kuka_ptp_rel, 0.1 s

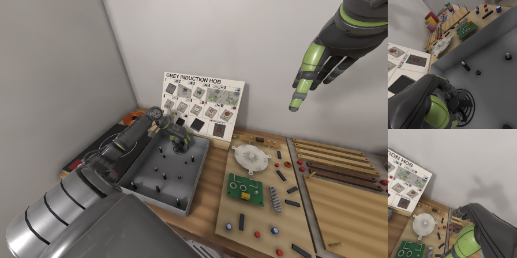R joints 130 15 -84 92 -87 97 -103, 427 12 441, 0 0 -100, 100 0 0, 96, tips 15 -12 123, 21 106 124, 4 106 125, -13 107 122, -28 104 102. L joints 9 51 3 96 84 -83 -58, 422 367 33, 4 -2 -100, -47 88 -4, 33, tips 15 -20 124, 24 -66 124, 6 -71 125, -10 -42 58, -22 -41 53. Torso joints 447. Base. Head 35 43. Camera 89 50 572, 60 42 -68, 57 -82 0

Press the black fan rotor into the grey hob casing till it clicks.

L: PTP_REL {A1 0.06, A2 -0.02, A3 -0.03, A4 -0.02, A5 -0.04, A6 0.01, A7 0.19}
L: GRIP(40.1)
L: SET_index({index_x -0.1, index_y -1.6, index_z -0.1})
